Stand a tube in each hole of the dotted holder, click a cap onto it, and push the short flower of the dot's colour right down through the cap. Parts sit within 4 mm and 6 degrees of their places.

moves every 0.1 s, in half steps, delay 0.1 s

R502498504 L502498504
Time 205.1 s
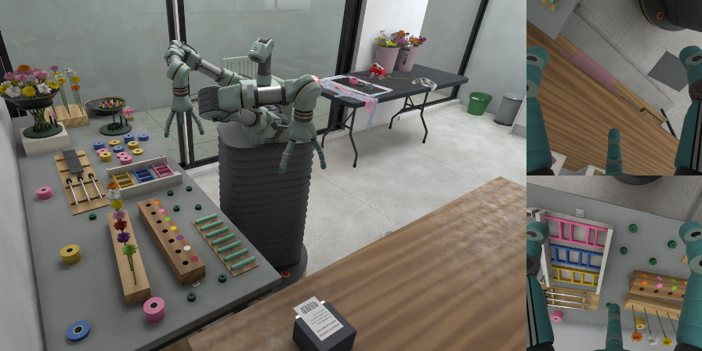C531 R425647590500600500528500404142t500418647i571541647m429541647e411584659 L537633502500600500472500596142t500582647i571459647m429459647e469587507

R503492503 L502492504
R503480503e500484497 L500480503e496486502
R501462501e500466497 L501462501e496468502
R500444503e500450497 L501444501e496452502
R500436503e501444499 L503436503e497444503
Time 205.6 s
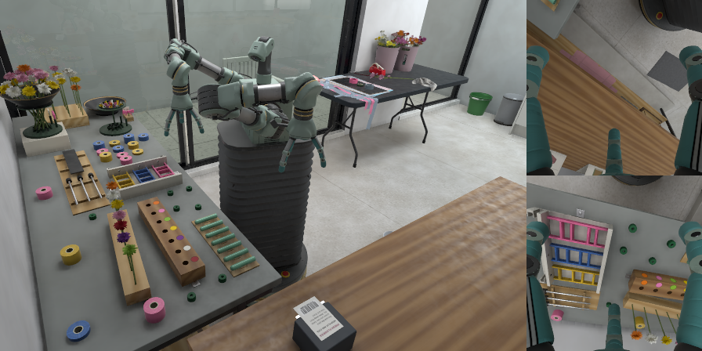C531 R425644590500600500528500404142t500418647i571541647m429541647e411581659 L537631502500600500472500596142t500582647i571459647m429459647e469585507

R502438504e501446499 L503436503e496446504
R503442503e501448499 L502440504e494448503
R502446504e500450497 L502444504e496452502
R501448501e500452497 L502448504e494454500
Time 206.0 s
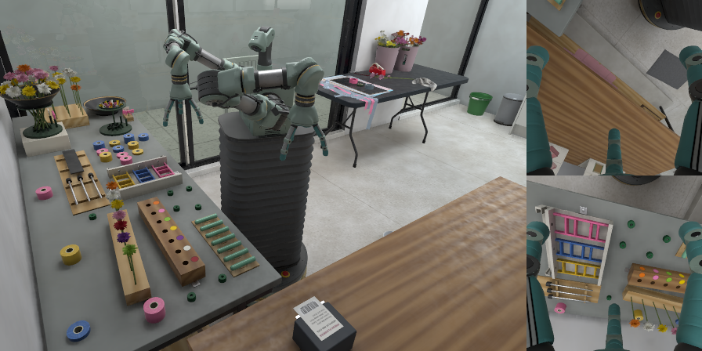C531 R425634590500600500528500404142t500418647i571541647m429541647e412571659 L537620502500600500472500596142t500582647i571459647m429459647e469575508

R500452503e497454497 L503452503e496456499
R503462503e493460496 L503464503e494464495
R502478504 Le494480495
L500490503
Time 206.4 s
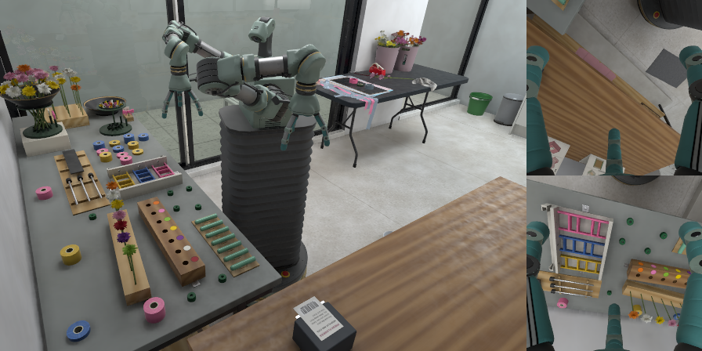C531 R425625590500600500528500404142t500418647i571541647m429541647e411563659 L537612502500600500472500596142t500582647i571459647m429459647e469566507

L500498503
hold
hold
hold
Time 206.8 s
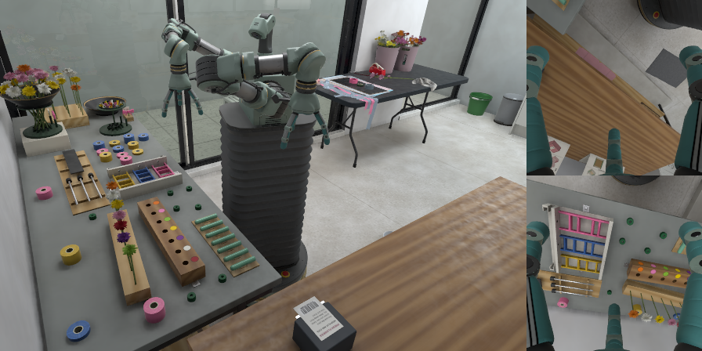C531 R424625590500600500528500404142t500418647i571541647m429541647e411562659 L537611502500600500472500596142t500582647i571459647m429459647e469565507

B500500501
B499503506
B496508516
B493515529
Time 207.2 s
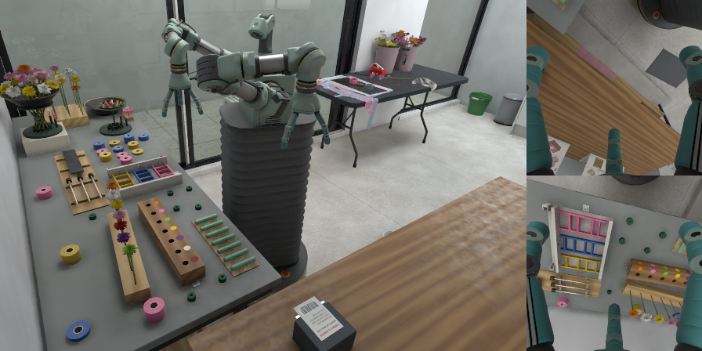C531 R425625589500600500528500404142t500418647i571541647m429541647e411561658 L537611502500600500472500596142t500582647i571459647m429459647e470565506

B491521541
B488527552
B486531561
B483535569
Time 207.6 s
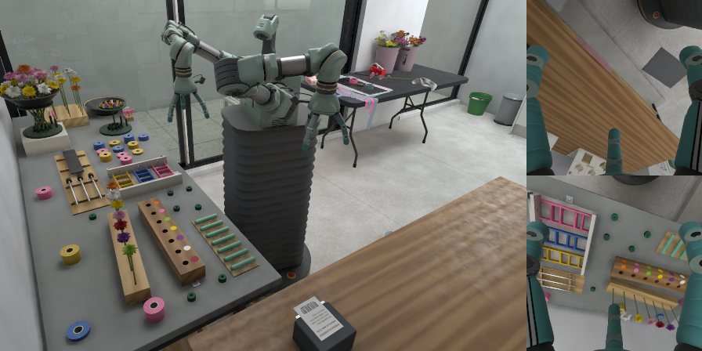C531 R434624575500600500538500407142t500418647i571541647m429541647e414561641 L555611499500600500462500593142t500582647i571459647m429459647e488565496

B482537576
B480540581
B479541585
B478543586
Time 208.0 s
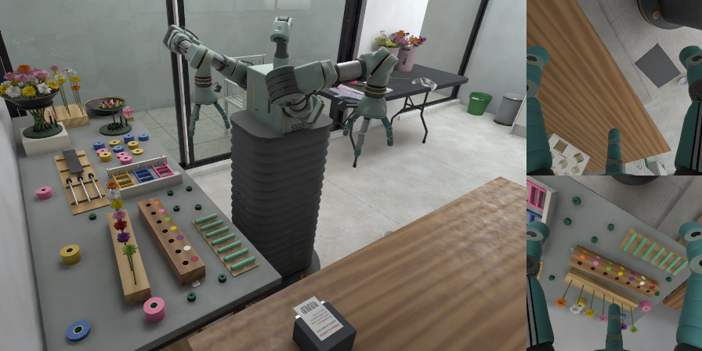C531 R458625547500600500556500417142t500418647i571541647m429541647e424561609 L591611498500600500444500583142t500582647i571459647m429459647e526565482

B478543587
B479542585
B480540581
B482537575
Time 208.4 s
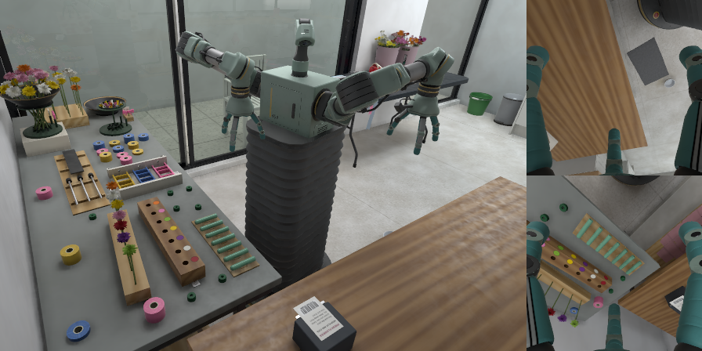C531 R492624523500600500574500433142t500418647i571541647m429541647e444561575 L633611507500600500426499567142t500582647i571459647m429459647e573565476

B484534568
B486530560
B488526551
B490520540
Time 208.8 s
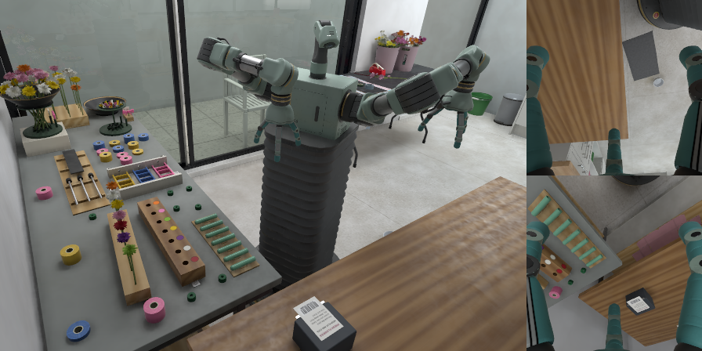C531 R522624510500600500585500448142t500418647i571541647m429541647e465561552 L664611521500600500415500552142t500582647i571459647m429459647e611565479

B493514529
B497508516
hold
hold
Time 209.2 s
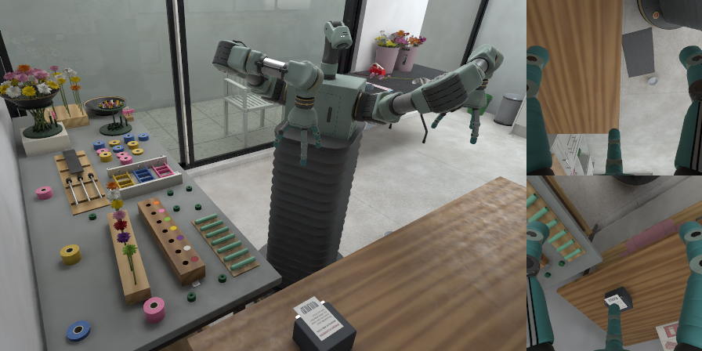C531 R538624506500600500590501456142t500418647i571541647m429541647e476561543 L678611530499600500410499544142t500582647i571459647m429459647e628565483

hold
hold
hold
hold
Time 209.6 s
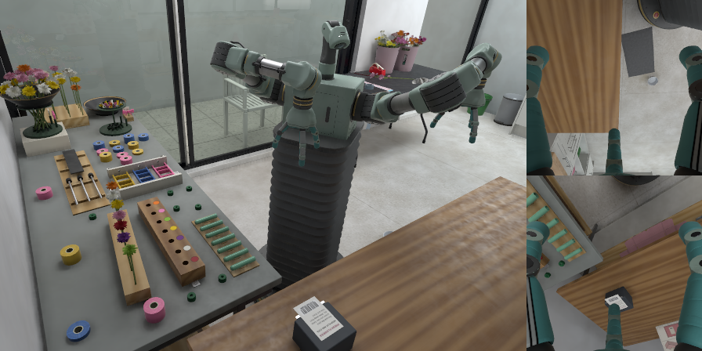C531 R536625506500600500590500456142t500418647i571541647m429541647e477561543 L677611530500600500410500544142t500582647i571459647m429459647e628565483

hold
R497498503
hold
hold
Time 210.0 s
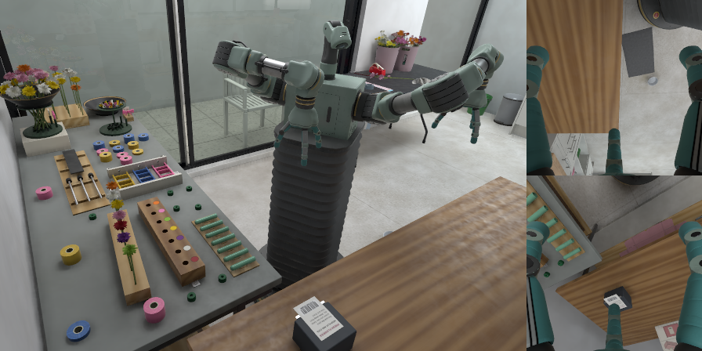C531 R537624506500600500590500456142t500418647i571541647m429541647e477561542 L678611530500600500410500544142t500582647i571459647m429459647e628565483

hold
hold
Re506490503
Re515464516
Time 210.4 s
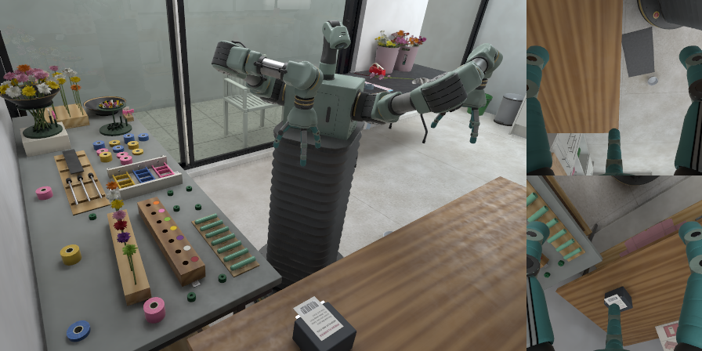C531 R537625506500600500590500456142t500418647i571541647m429541647e477561542 L677611530500600500410500544142t500582647i571459647m429459647e628565483

Re528440528
Re540428536
Re548428539
Re554430539
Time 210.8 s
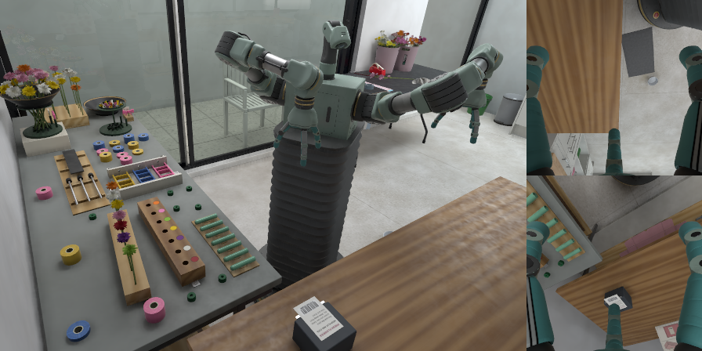C531 R537625506500600500590500456142t500418647i571541647m429541647e481553546 L677611530500600500410500544142t500582647i571459647m429459647e628565483

Re560434538
Re565440535
Re571446535
Re575452533
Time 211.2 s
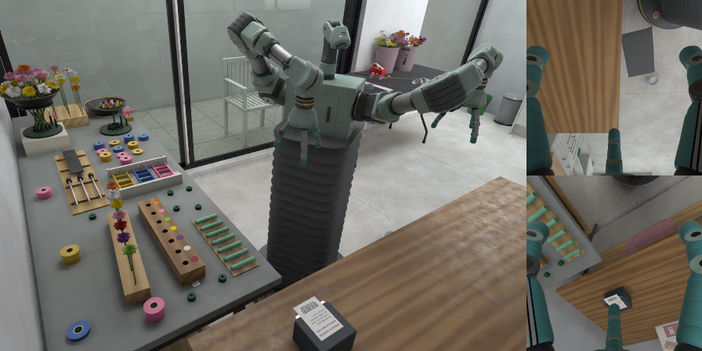C531 R537625506500600500590500456142t500418647i571541647m429541647e491541553 L678611530500600500410500544142t500582647i571459647m429459647e628565483

Re579458532
R499488504t500507500i494497500m506497500e565466527
R499464504t500512500i490494500m510494500e526480521
R497428503t500511500i490494500m510494500e500484521
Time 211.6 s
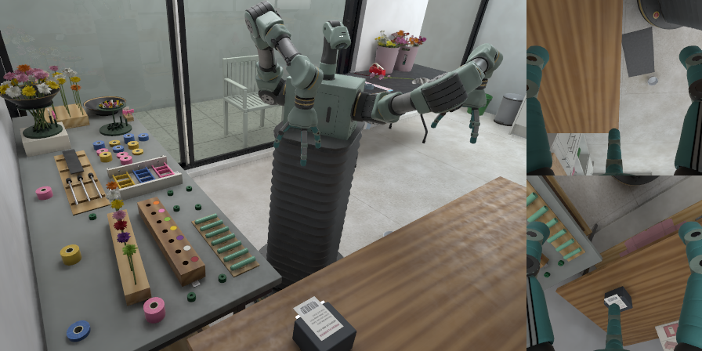C531 R537624506500600500590500456142t500420647i569540647m431540647e504533559 L678611530500600500410500544142t500582647i571459647m429459647e628565483

R497388503t500509499i491495499m509495499
R499366504t500506500i491495500m509495500
R505366507501496496500t500505500i490495500m510495500
R516392512505486488500t500505500i490494500m510494500
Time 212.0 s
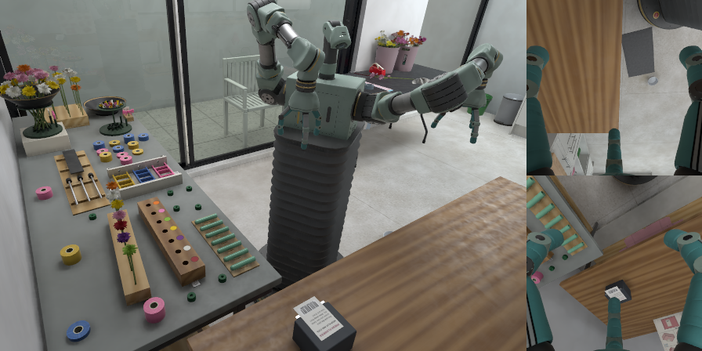C531 R537608506500600500590500456115t500433647i556533647m444533647e504529565 L677611530500600500410500544142t500582647i571459647m429459647e628565483

R535434515509470473500t500507500i490494500m510494500
R553468522512454457500t500508500i490494500m510494500
R571484527513444441500t500508500i490494500m510494500
R579478532511442432500t500508500i490494500m510494500
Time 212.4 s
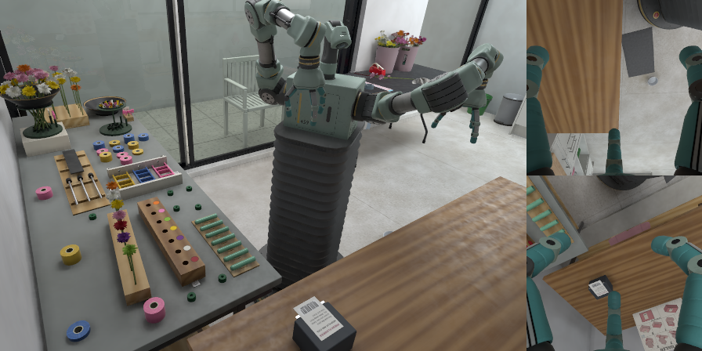C531 R543594508513599505594489469092t500441647i544526647m455526647e500529566 L678611530500600500410500544142t500582647i571459647m429459647e628565483

R585462537509442422500t500508500i490494500m510494500
R588446543507442415500t500509500i489494500m511494500
R586430546506444408500t500511500i489494500m511494500
R576416545504448401500t500512500i489494500m511494500
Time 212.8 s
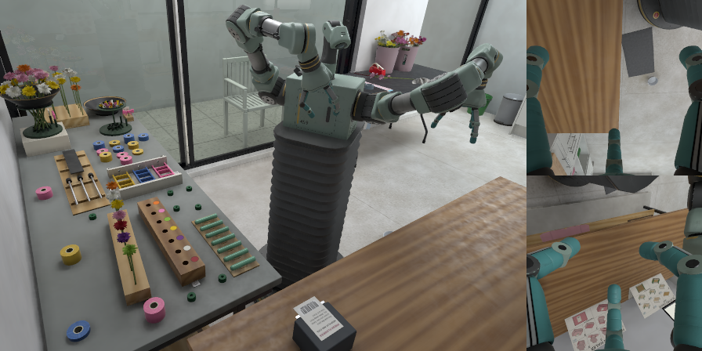C531 R558589513549584521586449501067t500451647i533519647m467519647e486539558 L677611530500600500410500544142t500582647i571459647m429459647e628565483

R560400544504452395500t500512500i495497500m505497500
R543386542504456389500t500512500i495497500m505497500
R525372541505462385500t500512500
R504364537507466382500t500504499i492495498m508495498e480632433
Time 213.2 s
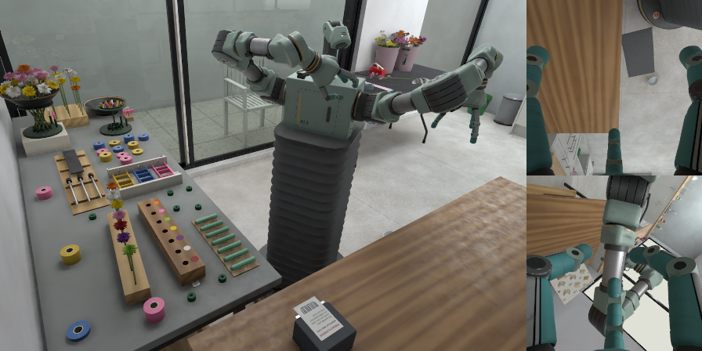C531 R571572521580544541539410520043t500466647i524514647m476514647e475557546 L678611530500600500410500544142t500582647i571459647m429459647e628565483

R481358529510472379500t500502500i499499500m501499500
R457356518516476376500t500503500
R431360505520480375500
R408370491526484377500
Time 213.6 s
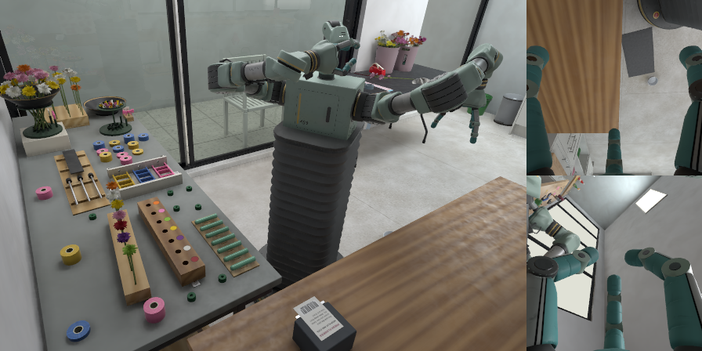C531 R570546526580483557467407519033t500472647i520511647m480511647e472580536 L677611530500600500410500544142t500582647i571459647m429459647e628565483

R387388475531486380500
R379406457539492386500
R384430434545502397500
R401454410556518415500
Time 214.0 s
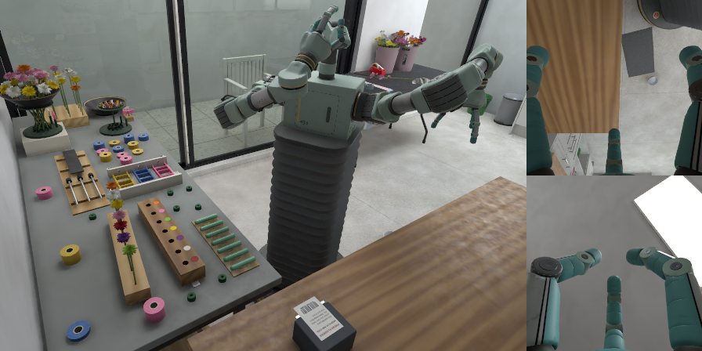C531 R551524522542428555413452503033t500475647i521512647m479512647e481606527 L677611530500600500410500544142t500582647i571459647m429459647e628565483

R430482381567534439500
R455508359578544463500
R480532347581550485500
R493554350581548501500
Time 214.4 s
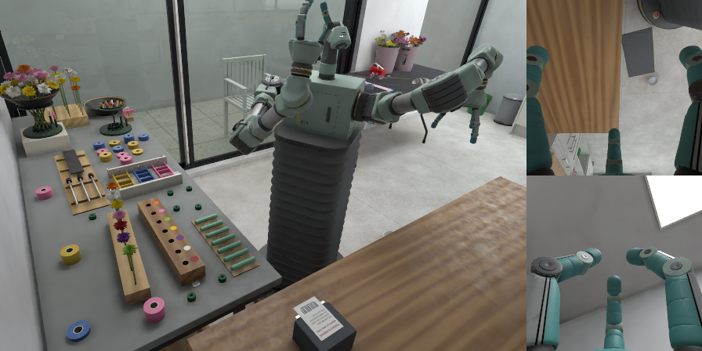C531 R535518502511403520401491510033t500475647i521512647m479512647e494626524 L678611530500600500410500544142t500582647i571459647m429459647e628565483

R505568367574542514500e577594519
R509574386565536518500e600584521
R509554427545524516500e581556518
R505528464e546526509
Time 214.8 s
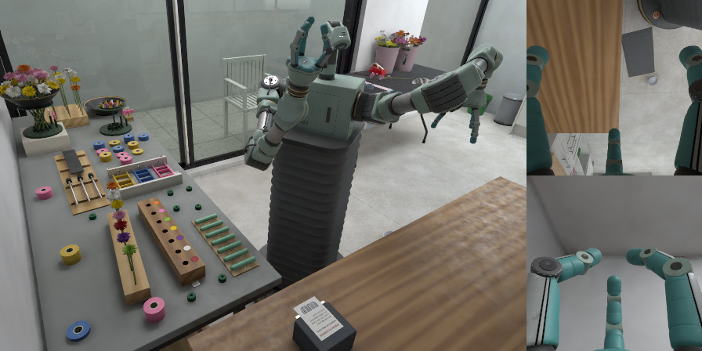C531 R534529476512405472407479530033t500475647i521512647m479512647e507642527 L677611530500600500410500544142t500582647i571459647m429459647e628565483

Re494500500
R499498504e462490497
Re437480494
Re421470495
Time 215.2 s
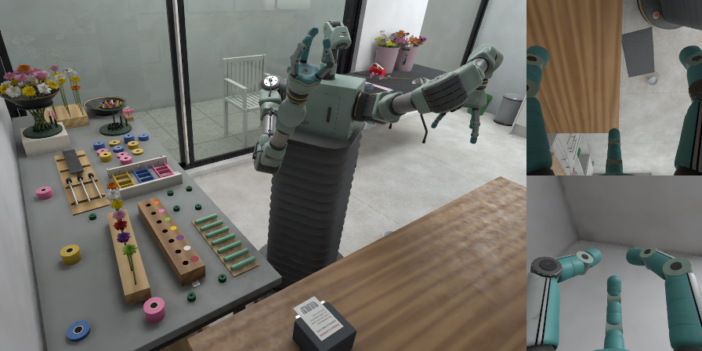C531 R535533470514408462409473533033t500475647i521512647m479512647e511646528 L678611530500600500410500544142t500582647i571459647m429459647e628565483

Re406460496
Re405448497
Re407440499
Re412432501
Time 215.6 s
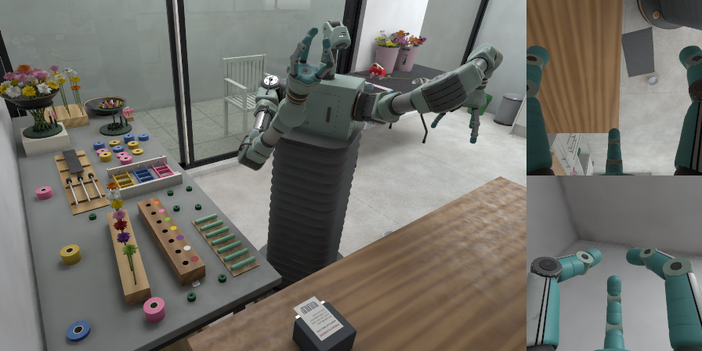C531 R535533470514409462409473533033t500475647i521512647m479512647e497640528 L677611530500600500410500544142t500582647i571459647m429459647e628565483

Re419424502
Re428420505
Re434414507
Re444412508
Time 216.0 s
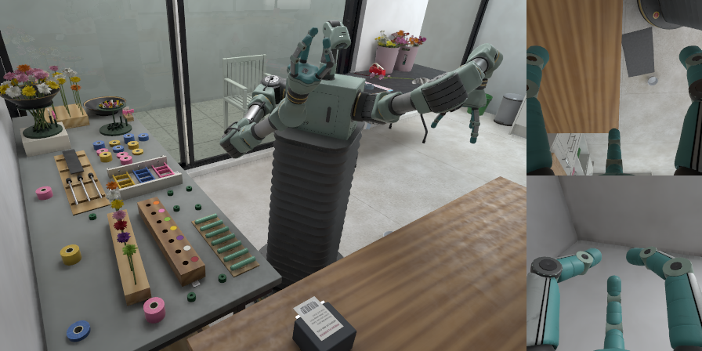C531 R535533470514408462409473533033t500475647i521512647m479512647e482628529 L677611530500600500410500544142t500582647i571459647m429459647e628565483

Re450406511
Re461404510
Re471400511
R500504497504502501500e478414512
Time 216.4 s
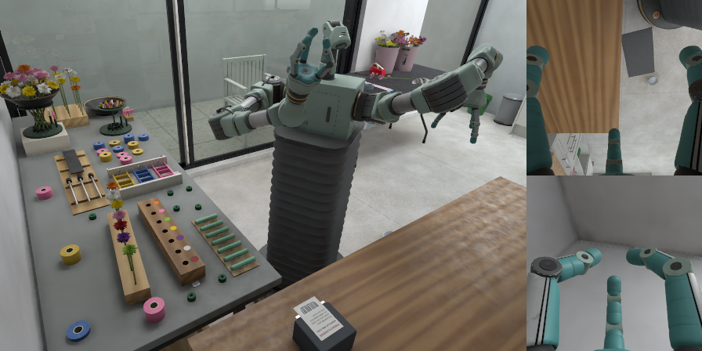C531 R535533470514408462409473533033t500475647i521512647m479512647e473612531 L678611530500600500410500544142t500582647i571459647m429459647e628565483

R503538464523514513500e481448512
R508580426544530529500e479472514
R517620404557542547500e478478515
R521634406558546561500e485462513
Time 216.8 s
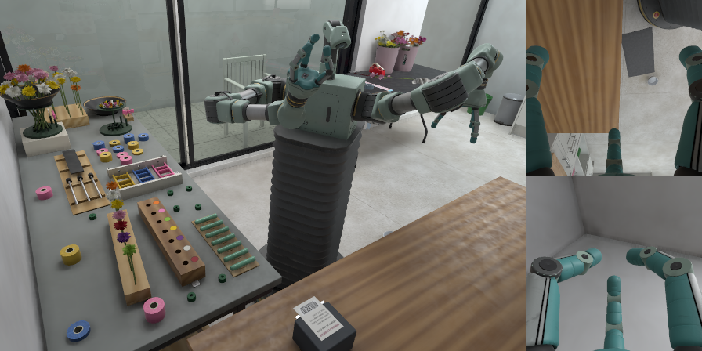C531 R535539465516414451414464535033t500475647i521512647m479512647e469601533 L678611530500600500410500544142t500582647i571459647m429459647e628565483

R519646417557546571500e487450515
R512650427554544577500e498426514
R502656439552542580500e510414512
R493660448549540583500e526410507
